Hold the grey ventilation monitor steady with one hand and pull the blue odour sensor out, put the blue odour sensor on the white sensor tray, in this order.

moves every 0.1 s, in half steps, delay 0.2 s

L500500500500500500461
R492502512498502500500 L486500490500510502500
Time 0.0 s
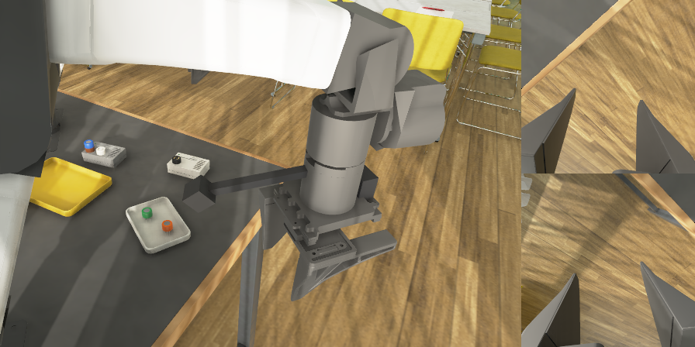C536 R510584317496600499468499595075 L464585457499600499468501595075

R480508530498506500500 L466498472500528504500
R460514554496512502500 L436492450500550508500
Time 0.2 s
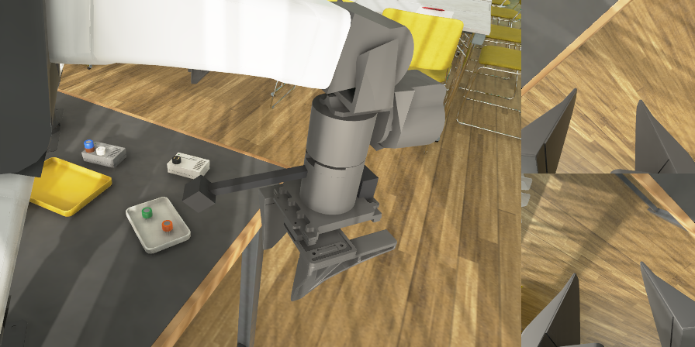C536 R510584317496600499468499595075 L464585457499600499468501595073

R442518576494516502500 L414482430500572510500
R430518592494518504500 L406478420502584510500
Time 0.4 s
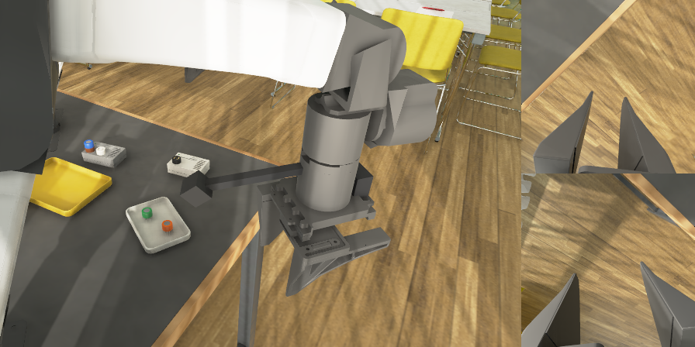C536 R508585321496600499471500596075 L460586454496600498478501598036

R426518598494520504500 L406482420504588512500
R422516598494520506500 L408486422506590514500
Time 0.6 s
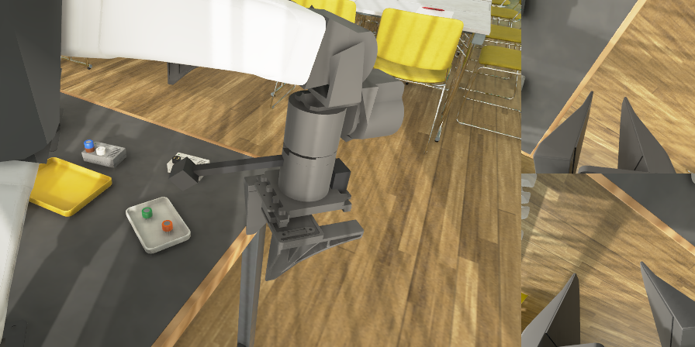C536 R503587328493600497476502597075 L451584447492600499503501600036

R420518598494520508500 L414488428508588516500
R418520596494520510500 L422488432510588514500
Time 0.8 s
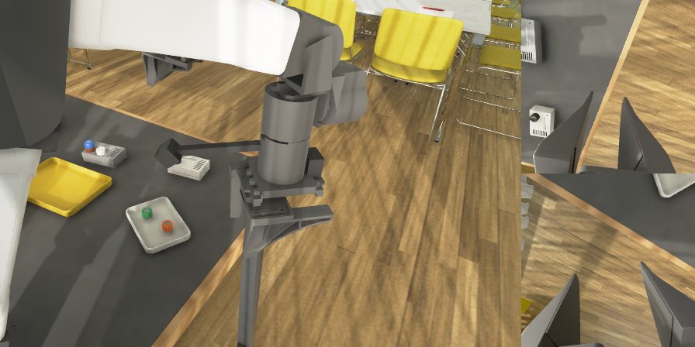C536 R496589338492600496482503598075 L443583439489599503531500595036

R418520596492520510500 L428490436510590512500
R418514594494520508500 L436492444512588510500
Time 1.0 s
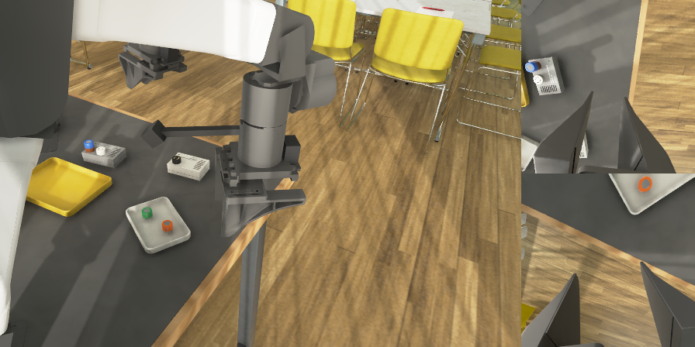C536 R489589347490599495488504599075 L436582432486599509556501583036

R418512596494520506500 L444492446514590508500
R414514594494520508500 L452496450516590506500
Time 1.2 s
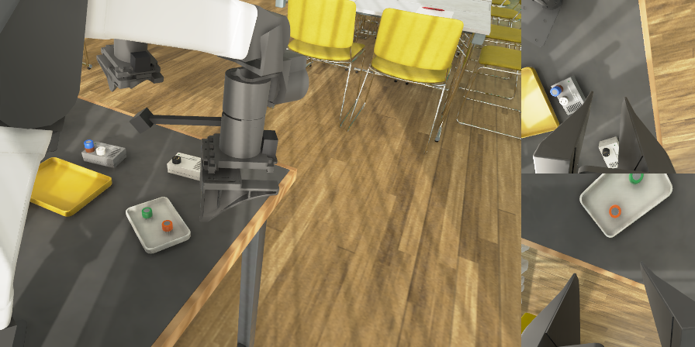C536 R482591355487599493494506600075 L430581425486598515577501563036

R412516594494520508500 L458498452516590504500
R410516590494520508500 L464504454516590502500
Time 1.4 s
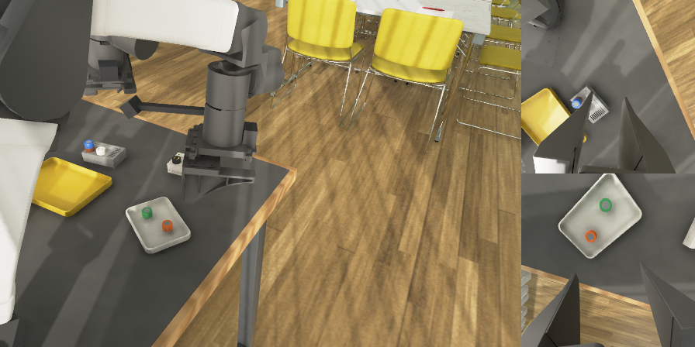C536 R474592364485599493501507600075 L425581419490597523592500539036

R410516590494520508500 L474508454516590498500
R410516590494520510500 L484514458514590496500
